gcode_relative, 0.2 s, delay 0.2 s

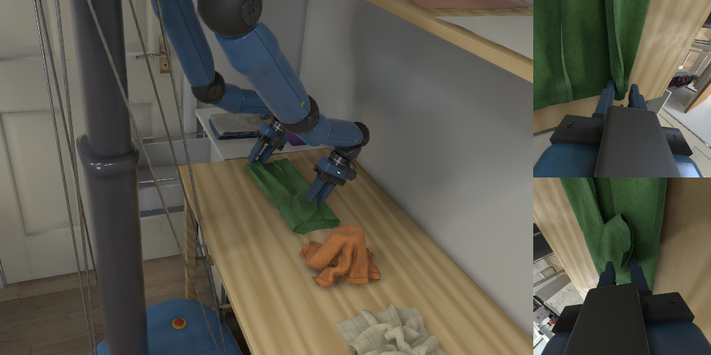R 451 -28 823, -50 0 -87, 87 -2 -50, 28. L 386 244 815, -56 0 -83, -83 2 56, 28. Base. Camera -288 -1078 1665, 41 75 -52, 90 -44 7

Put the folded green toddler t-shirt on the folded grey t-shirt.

T1 G91 G1 X6.0 Y0.7 Z3.0 A-0.2 B-2.5 C0.0 S28.0
T2 G91 G1 X6.8 Y0.5 Z4.0 A-0.1 B-1.5 C0.0 S27.9
